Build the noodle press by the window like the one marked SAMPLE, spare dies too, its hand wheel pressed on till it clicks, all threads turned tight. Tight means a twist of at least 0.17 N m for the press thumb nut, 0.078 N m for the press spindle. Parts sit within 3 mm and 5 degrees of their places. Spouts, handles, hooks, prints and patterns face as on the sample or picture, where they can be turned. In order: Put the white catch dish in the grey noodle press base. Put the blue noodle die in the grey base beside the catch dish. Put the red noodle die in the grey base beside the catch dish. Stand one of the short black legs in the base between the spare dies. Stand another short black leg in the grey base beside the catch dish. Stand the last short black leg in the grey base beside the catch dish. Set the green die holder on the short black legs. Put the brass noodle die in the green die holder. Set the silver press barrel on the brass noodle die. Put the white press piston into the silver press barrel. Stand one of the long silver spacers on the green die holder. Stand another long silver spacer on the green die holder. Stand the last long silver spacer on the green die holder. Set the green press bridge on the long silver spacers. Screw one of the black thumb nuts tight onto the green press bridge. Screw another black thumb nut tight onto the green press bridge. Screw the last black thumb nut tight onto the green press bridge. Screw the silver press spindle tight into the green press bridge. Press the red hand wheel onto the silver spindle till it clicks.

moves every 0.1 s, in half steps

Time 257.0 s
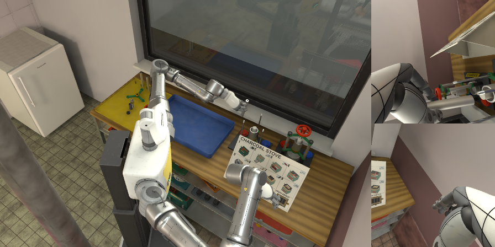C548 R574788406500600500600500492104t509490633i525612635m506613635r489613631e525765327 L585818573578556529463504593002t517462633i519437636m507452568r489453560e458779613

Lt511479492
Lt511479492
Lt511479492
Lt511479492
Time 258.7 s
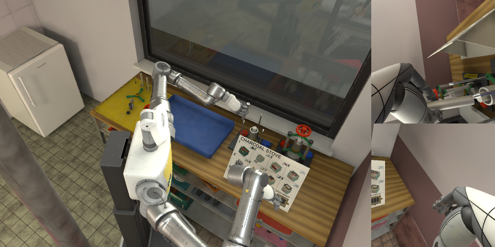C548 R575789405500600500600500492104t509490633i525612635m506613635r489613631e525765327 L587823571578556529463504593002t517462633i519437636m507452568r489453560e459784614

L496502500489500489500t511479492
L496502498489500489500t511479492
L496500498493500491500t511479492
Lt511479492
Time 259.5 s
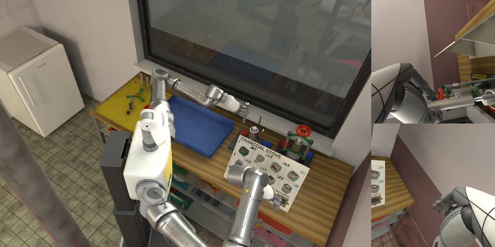C548 R575789404500600500600500492104t509490633i525612635m506613635r489613631e525765327 L587824571582552525463513592002t517462633i519437636m507452568r489453560e456794613

Lt511479492i502523490
L496502500t511479492
L496508500t512479492
L498512498t512479492i504522491
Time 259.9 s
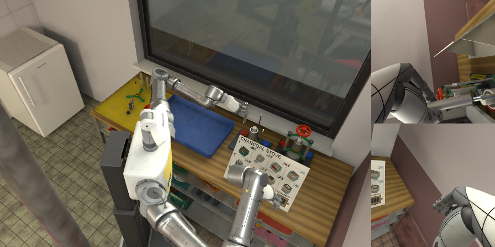C548 R575789405500600500600500492104t509490633i525612635m506613635r489613631e525765327 L587825571582552525463513592002t516463633i517437635m507452568r489453560e456795613

L498512498t512479492
L496514500t511479492i502523490
L498510500t511479492i500525489
Lt511479492
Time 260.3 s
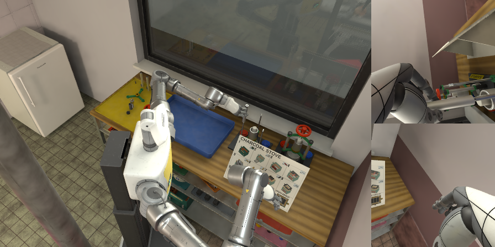C548 R575789405500600500600500492104t509490633i525612635m506613635r489613631e525765327 L587828571582552525463513592002t517462633i521437636m507452568r489453560e456798613

Lt512479492i501524489
Lt512479492i502523490
Lt511479492i503522491
Lt512479492i504521491
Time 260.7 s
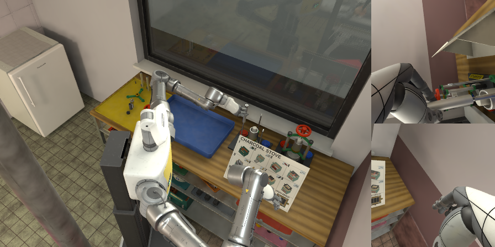C548 R575789405500600500600500492104t509490633i525612635m506613635r489613631e525765327 L587828572582552525463513592002t516463633i517437635m507452568r489453560e456798613

Lt511479492
L498498496t511479492
Lt511479492i503522491
Lt511479492
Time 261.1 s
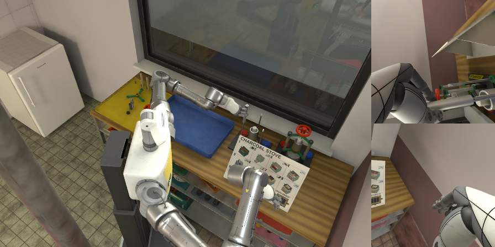C548 R575789405500600500600500492104t509490633i525612635m506613635r489613631e525765327 L587828571582552525463513592002t516463633i517437635m507452568r489453560e456798613

L496496498t511479492
Lt511479492
Lt511479492
Lt511479492
L496498500t511479492
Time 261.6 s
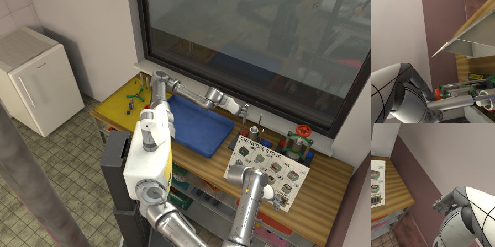C548 R575789405500600500600500492104t509490633i525612635m506613635r489613631e525765327 L587828571582552525463513592002t516463633i517437635m507452568r489453560e456798613

L496502500t511479492
L498506500t511479492
L498506498t511479492
L498506498t511479492
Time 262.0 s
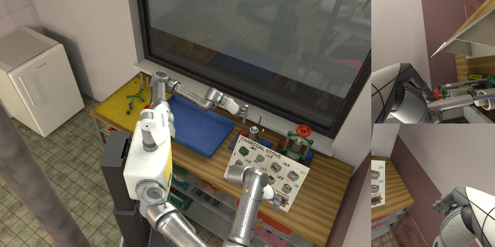C548 R575789405500600500600500492104t509490633i525612635m506613635r489613631e525765327 L587830572582552525463513592002t516462633i517437635m507452568r489453560e456799612

L496506498t511479492
Lt511479492
Lt511479492
Lt511479492
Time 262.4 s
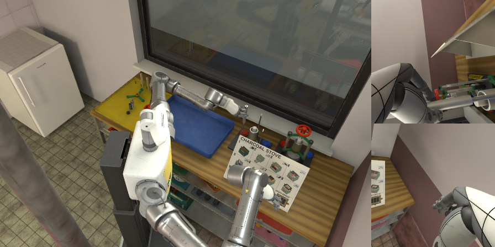C548 R575789404500600500600500492104t509490633i525612635m506613635r489613631e525765327 L587830571582552525464513592002t517462633i517437635m507452568r489453560e456800612

Lt511479492
L498500500t511479492
L498494502t511479492
L498496502t511479492
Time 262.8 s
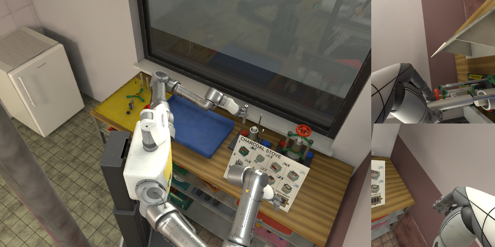C548 R575789405500600500600500492104t509490633i525612635m506613635r489613631e525765327 L587830572582552525463513592002t516462633i517437635m507452568r489453560e456799612

L498504500t511479492
L496506498t511479492
Lt511479492
Lt511479492
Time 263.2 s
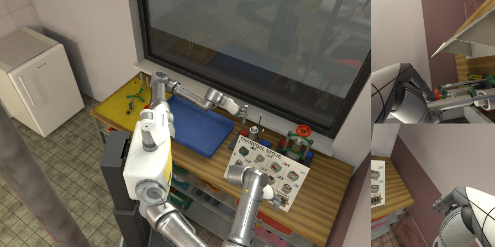C548 R574789404500600500600500492104t509490633i525612635m506613635r489613631e525765327 L587830571582552525464513592002t517462633i517437635m507452568r489453560e456800612

Lt511479492
Lt511479492
L498500500t511479492
L498494502t511479492
L496496502t511479492
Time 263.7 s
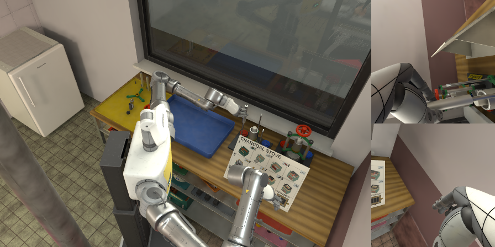C548 R575789404500600500600500492104t509490633i525612635m506613635r489613631e525765327 L587830572582552525463513592002t517462633i517437635m507452568r489453560e456799612

L496504500t511479492
L496506498t511479492
Lt511479492
L498504500500500500500t511479492
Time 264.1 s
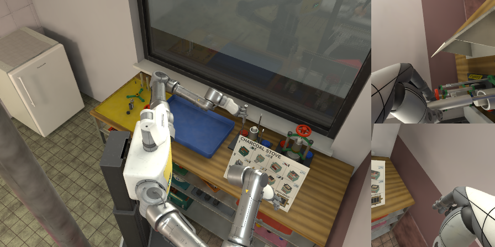C548 R575789404500600500600500492104t509490633i525612635m506613635r489613631e525765327 L587830572582552525464513592002t517462633i517437635m507452568r489453560e455799612

Lt511479492
Lt511479492
L498498500t511479492
L498488500t511479492
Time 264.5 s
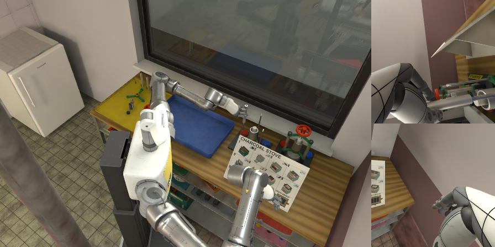C548 R575789404500600500600500492104t509490633i525612635m506613635r489613631e525765327 L587830572582551525464513592002t517462633i517437635m507452568r489453560e455799612

L498486500t511479492
Lt511479492
L496494498t511479492
Lt511479492
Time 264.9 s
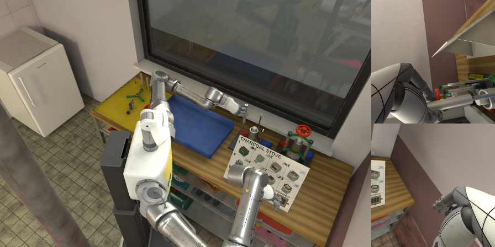C548 R575789405500600500600500492104t509490633i525612635m506613635r489613631e525765327 L587828572582552525464513592002t517462633i517437635m507452568r489453560e455797613

Lt511479492
Lt511479492
Lt511479492
L496498500t511479492
L496502500t511479492
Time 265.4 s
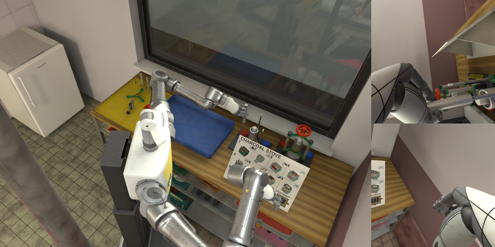C548 R575789405500600500600500492104t509490633i525612635m506613635r489613631e525765327 L587828572582552525464513592002t517462633i517437635m507452568r489453560e455797613

L496506500t511479492
L496508500t511479492
L496508498t511479492
L498506498t511479492
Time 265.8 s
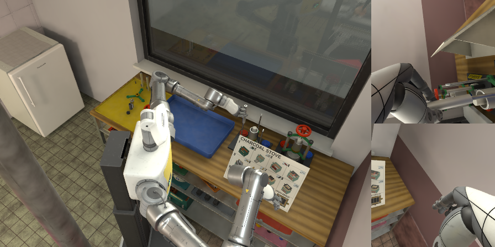C548 R575789405500600500600500492104t509490633i525612635m506613635r489613631e525765327 L587831572582552525464513592002t517462633i517437635m507452568r489453560e455799612

Lt511479492
Lt511479492
Lt511479492
Lt511479492
L496506498t511479492
L496522496502500500500t511479492
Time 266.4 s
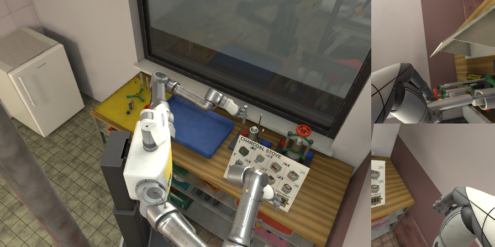C548 R575789405500600500600500492104t509490633i525612635m506613635r489613631e525765327 L587832572582552525464513592002t517462633i517437636m507452568r489453560e455800612

L498542496506500503500t511479492
L501560494508500505500t511480492
L500572496506500505500t511480492
L498576496504500502500t511480492
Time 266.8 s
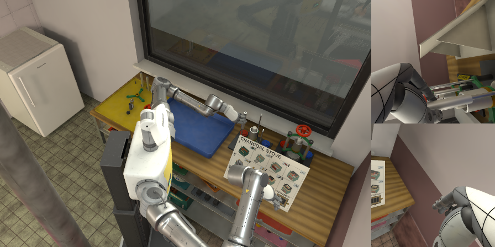C548 R575789405500600500600500492104t509490633i525612635m506613635r489613631e525765327 L587846571580553527463508593001t517462633i517437636m507452568r489453560e457809611

L496576496t511480492
L496576498t511480492
L498568498t511480492
L498554498t511480492i504523490
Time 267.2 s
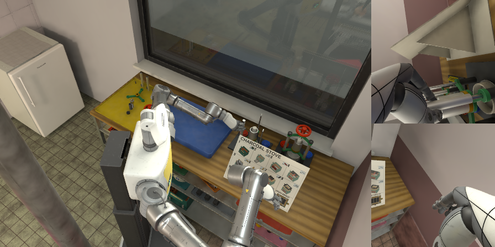C548 R575789405500600500600500492104t509490633i525612635m506613635r489613631e525765327 L587861571581552528463508593001t517462633i517437636m507452568r489453560e456821607

L496538498t511480492
L496526500t509482494i503521492
L496512498t507489497i502514495
Lt505493499i502510497
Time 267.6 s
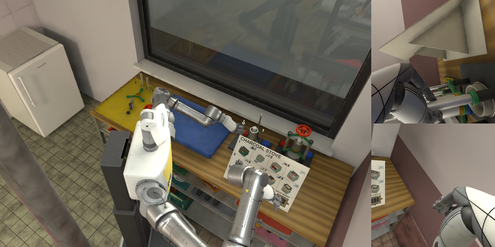C548 R575789405500600500600500492104t509490633i525612635m506613635r489613631e525765327 L587866571581553527463508593002t516463633i517437636m507452568r489453560e456825605

Lt505492498
L498498500t505491498
Lt505491497
Lt505491497
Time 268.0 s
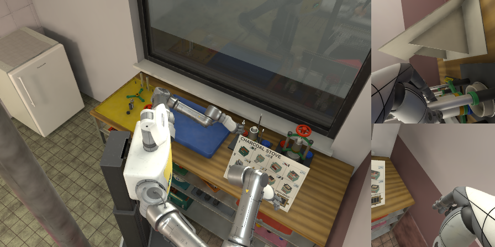C548 R575789404500600500600500492104t509490633i525612635m506613635r489613631e525765327 L587866571580553527463508593003t516463634i518437636m507452568r489453560e456825605

Lt504494499i501507498
Lt501498500i500502499
Lt500501500i500499500
hold
Lt500501500
Lt500501500i500499500
Lt499503500i499497500
